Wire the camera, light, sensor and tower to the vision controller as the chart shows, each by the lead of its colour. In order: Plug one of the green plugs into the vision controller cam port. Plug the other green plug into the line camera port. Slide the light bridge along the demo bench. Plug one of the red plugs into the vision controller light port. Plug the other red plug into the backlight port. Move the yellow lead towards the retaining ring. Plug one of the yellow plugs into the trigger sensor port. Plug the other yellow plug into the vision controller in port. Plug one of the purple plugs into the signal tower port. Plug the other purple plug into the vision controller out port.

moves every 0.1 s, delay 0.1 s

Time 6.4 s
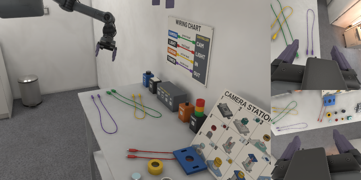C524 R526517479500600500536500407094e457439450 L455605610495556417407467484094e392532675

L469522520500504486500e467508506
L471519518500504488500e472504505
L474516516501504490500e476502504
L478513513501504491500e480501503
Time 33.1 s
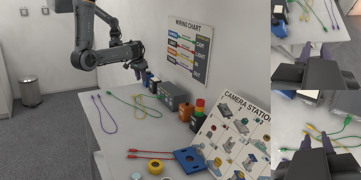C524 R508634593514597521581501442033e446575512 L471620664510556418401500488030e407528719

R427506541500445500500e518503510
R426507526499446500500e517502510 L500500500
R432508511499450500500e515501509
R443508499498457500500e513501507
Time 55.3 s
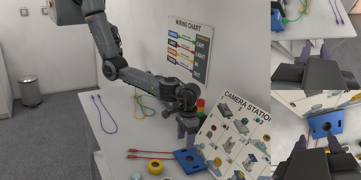C524 R551646454500600500531500405060e479585510 L470634664511557418401500487030e407539720

R502515498500498500500
R502518497
R502518498
R501516499
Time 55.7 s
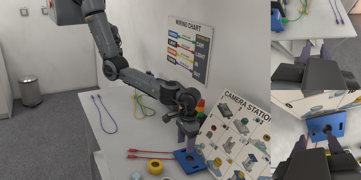C524 R551652453500600500532500405060e481584507 L470634664511557418401500487030e407539720

R500512500
R500506500
hold
hold
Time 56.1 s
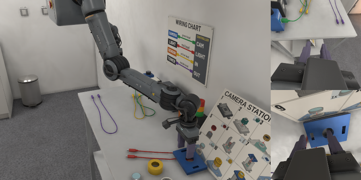C524 R552657454500600500532500405060e481584507 L470634664511557418401500487030e407539720

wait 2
R500501500
R500504500
R500505500
R500505500
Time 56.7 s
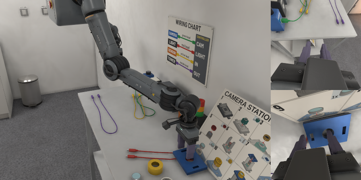C524 R552658454500600500532500405060e481583507 L470634664511557418401500487030e407539720

R500506500
R500506500
R500504500
R500502500
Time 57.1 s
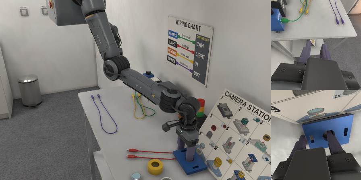C524 R552660453500600500532500405060e481583506 L470634664511557418401500487030e407539720

hold
hold
R500500500500499500478
hold
hold
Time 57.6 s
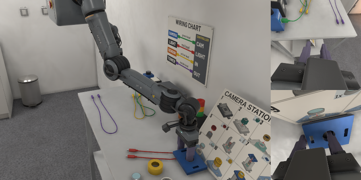C524 R552660453500600500533500406060e481583506 L470634664511557418401500487030e407539720

hold
hold
hold
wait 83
R500494497
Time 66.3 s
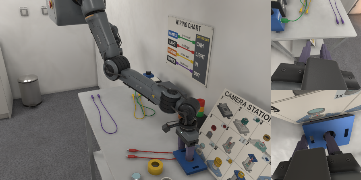C524 R552661453500600500533500406050e481583506 L470634664511557418401500487030e407539720

R501488494
R502489488
R502494483
R501500482
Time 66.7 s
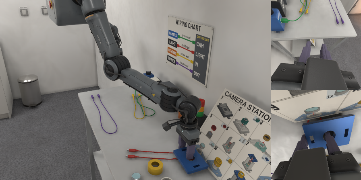C524 R552657451500600500533500406050e482582505 L470634665511557418401500487030e407539720

R501504483
R500508489
R500510495
R500507499
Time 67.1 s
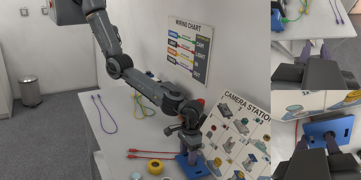C524 R552659444500600501533501406050e485579499 L470634664511557418401500487030e407539720

hold
hold
hold
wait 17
R500500500500501501510
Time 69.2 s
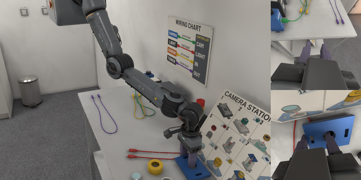C524 R552661444500600500533500406050e485579499 L470634664511557418401500487030e407540720

R500500500500501501509
R500500500500500500500
hold
hold
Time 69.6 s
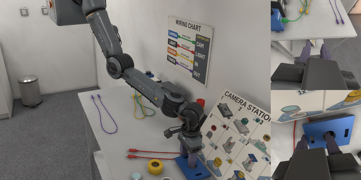C524 R552661444500600500533500406051e486579499 L470634664511557418401500487030e407540720

hold
R500500500
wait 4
R500498500 L500498500
R500491500e501491502 L500491500e500491500
R500483500e501482501 L500483500e501482500
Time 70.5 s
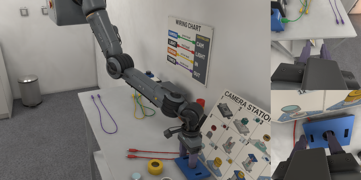C524 R552660444500600500533500406059e485579499 L470634664511557418401500487030e407539720

R501477501e500478501 L501477500e500477500
R500476500e499480501 L500476499e499477501
R499477500e499480500 L499477500e499479501
R499482500e501479499 L500482500e501481499
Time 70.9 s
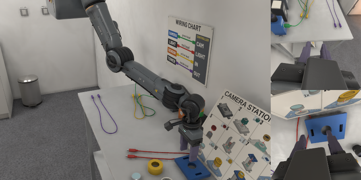C524 R552651444500600500533500406059e485570499 L470625664511557418401500487030e407530721

R500491500e502484499 L500491500e503488499
hold
hold
hold
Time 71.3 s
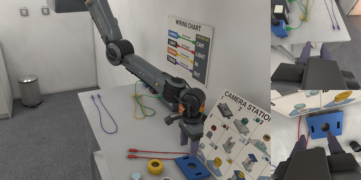C524 R552647444500600500533500405059e486564499 L470620664511557418401500487030e407525720

R500499500
R500499500500500500466
R494498501499495503500
R485495503497489508500
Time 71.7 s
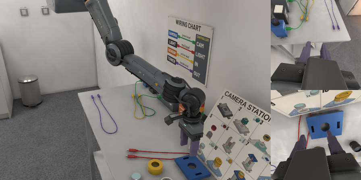C524 R552646444499600500534500406059e485565499 L470620664511557418401500487030e407525720

R477492504494482512500
R473490505491476514500
R473490503489473514500
R476492503489471512500
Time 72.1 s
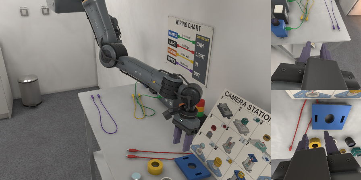C524 R542642446483598486561499420031e473568497 L470620664511557418401500487030e407525720

R479493502490470510500
R481493502490470509500
R484493502491469508500
R487494502492469507500
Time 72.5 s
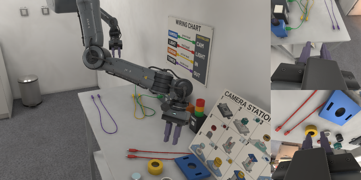C524 R533639447480591464587499450025e461568493 L470620664511557418401500487030e407525720

R488496502494469507500
R489496502495468507500
R491497502496468508500
R491498503497469509500
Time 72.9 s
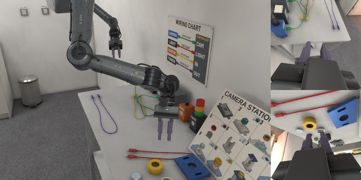C524 R527637448494584447600508503025e446559479 L470620664511557418401500487030e407525720

R492498504498469510500
R492499504500469510500
R492499504501469511500
R491500505502469512500e496476481
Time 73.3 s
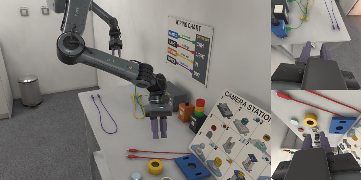C524 R524636450506583445588522542025e443550469 L470620664511557418401500487030e407525720

R490501506504470513500e497480485
R489502508506471514500
R484503509509473515500
R478505512511475517500
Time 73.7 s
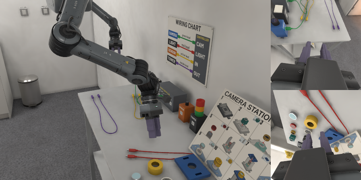C524 R519637453513589457549533581025e441539460 L470620664511557418401500487030e407525720

R474508513513479520500
R476510512513483524500
R477512512515490523500
R476516514519498519500
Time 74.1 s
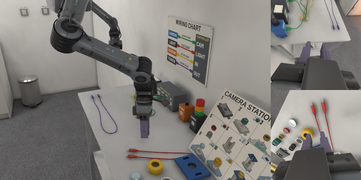C524 R509640458497597474515526595025e446538459 L470620664511557418401500487030e407525720

R476519514519503513500e517503502
R481519512515504506500e507501501
R490513506509503501500
R496505503
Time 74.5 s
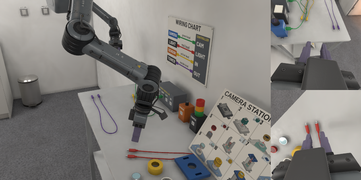C524 R499648464479598501513501599025e453540460 L470620664511557418401500487030e407525720

hold
hold
hold
hold
R499510500500499501500
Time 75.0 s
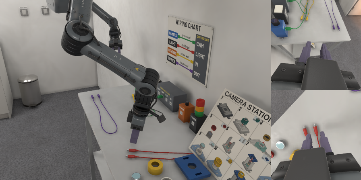C524 R499649464479598503514500599025e453540460 L470620664511557418401500487030e407525720

R498520499500497501500
R498525499
R499525499500498500500
R500521500
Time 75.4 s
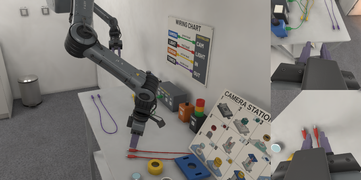C524 R498657464478597503511500599025e456544464 L470620664511557418401500487030e407525720

R500515500
R500508500
hold
hold
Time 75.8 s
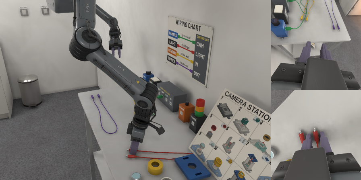C524 R498663464478597502510500600025e458546465 L470620664511557418401500487030e407525720

R500500500500500500475
hold
hold
hold
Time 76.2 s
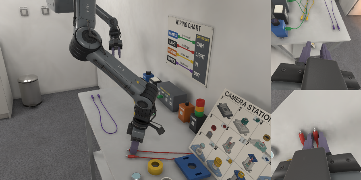C524 R498663464478597502510500600012e458546465 L470620664511557418401500487030e407525720

hold
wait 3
R499499501
R497499501
R495499501
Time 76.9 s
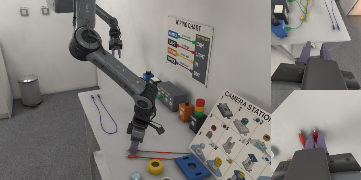C524 R498663464478598502510500600012e457546465 L470620664511557418401500487030e407525720

R493499501
R493499501
R494499501
R494499501
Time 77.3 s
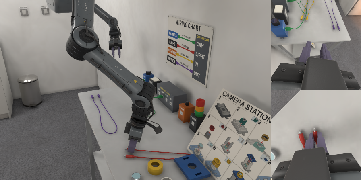C524 R496662465478598502510500600012e455546465 L470620664511557418401500487030e407525720

R494499501
R494499502
R494499501
R494499501
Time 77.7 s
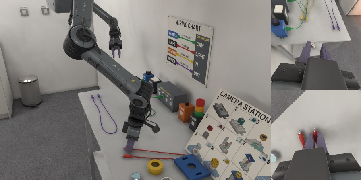C524 R493662465478598502510500600012e453545464 L470620664511557418401500487030e407525720

R494499501
R494499501e493501501
R495499501
R494499502
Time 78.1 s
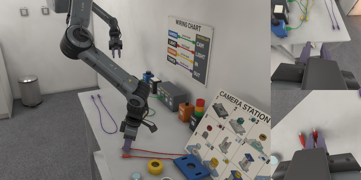C524 R491661466478597502510500600012e451544464 L470620664511557418401500487030e407525720

R495499501
R495499501
R494498501
R495499501
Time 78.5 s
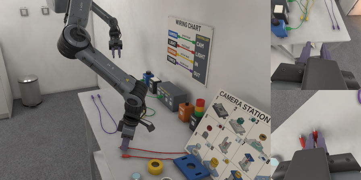C524 R488661466478597502510500600012e448544463 L470620664511557418401500487030e407525720

hold
hold
R500487503500503500500
R501476507500508500500
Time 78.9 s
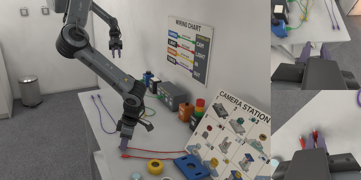C524 R487660467478597503510500599012e447543463 L470620664511557418401500487030e407525720

R503477515500518500500
R505484524500528501500
R507489532500534501500
R509492536500535500500e491510509
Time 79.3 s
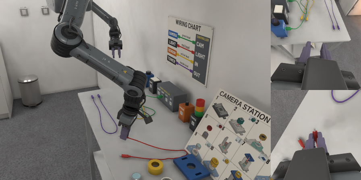C524 R489651475479597509541500591012e443542463 L470620664511557418401500487030e407525720

R510494542500534500500e492510509
R511495548501534500500e495509508
R513496554501534500500e494514513
R514496557500534500500
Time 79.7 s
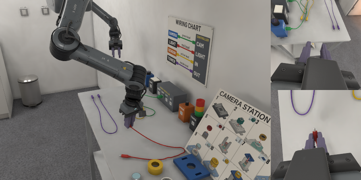C524 R494648494487597518581500558012e439547467 L470620664511557418401500487030e407525720

R515497559500532500500
R515498559500531500500
R515498558500531500500
R515499558500530500500e492526540
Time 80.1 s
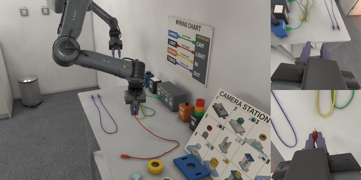C524 R501647523498598522600501507012e436560482 L470620664511557418401500487030e407525720

R515500558500530500500e491525544
R516500558500531500500e491521544
R517500556500532499500e491517543
R517500555500533499500e493513536
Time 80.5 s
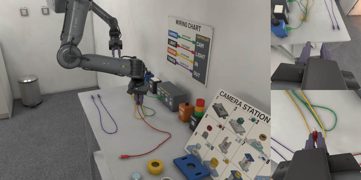C524 R509647548508598521592501461012e433569501 L470620664511557418401500487030e407525720

R516501552500534499500
R516502547500534499500
R516503540500534500500
R517504535500532500500
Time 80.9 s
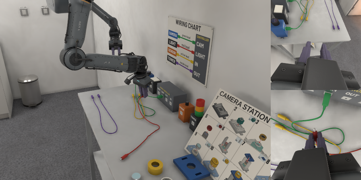C524 R516648569517598514560501420012e436573510 L470620664511557418401500487030e407525720

R520508532500525499500
R523511528499516499500
R522510519500508500500
R518508511
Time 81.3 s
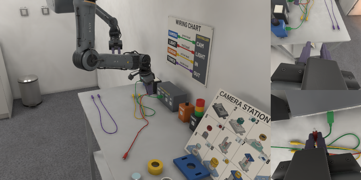C524 R526652581520598508536501407012e449576518 L470620664511557418401500487030e407525720

R509506504500500500500
hold
R500500500
hold
hold
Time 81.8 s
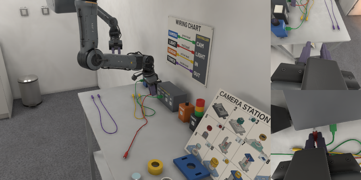C524 R528653582520598508536501407012e451577520 L470620664511557418401500487030e407525720

R502499501500500499500
R505499502
R506499502500500499500
R505500502
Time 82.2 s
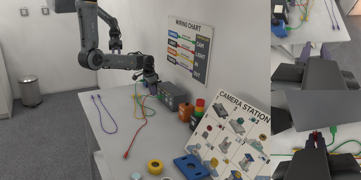C524 R529653583521597508536500407012e452577520 L470620664511557418401500487030e407525720

R505500502
R505499502
R505498503
hold
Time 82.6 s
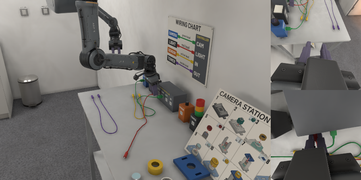C524 R531653583521597508536500407012e454577521 L470620664511557418401500487030e407525720

hold
R506498503
R508497504
R510496505
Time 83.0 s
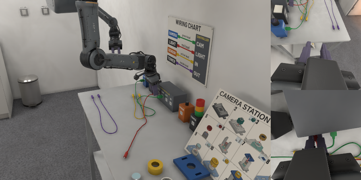C524 R531653584520598508536500407012e455577522 L470620664511557418401500487030e407525720

R512496505
R513496506
R514495507
R511495505
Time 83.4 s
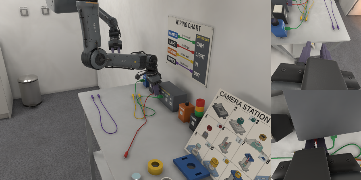C524 R533653584519598507536500407012e456577523 L470620664511557418401500487030e407525720

hold
R508497504
R504498502
R501499501
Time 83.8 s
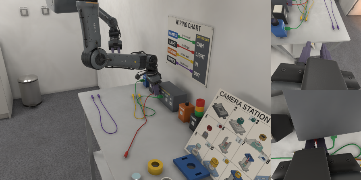C524 R533653584520598507536500407012e456577523 L470620664511557418401500487030e407525720

R499500500
R498500500
hold
hold
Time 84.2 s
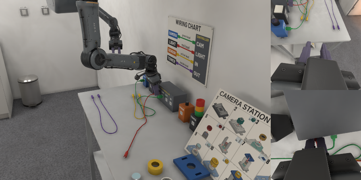C524 R533653584522597508536500407012e455577522 L470620664511557418401500487030e407525720

R498500500500500500514
hold
hold
hold
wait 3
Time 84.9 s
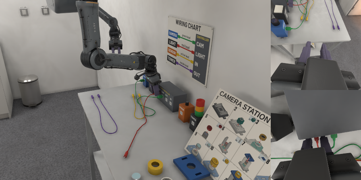C524 R532653584522597508536500407026e455577521 L470620664511557418401500487030e407525720

hold
R500500500
hold
Re509498492
Re516497485
Re519496484
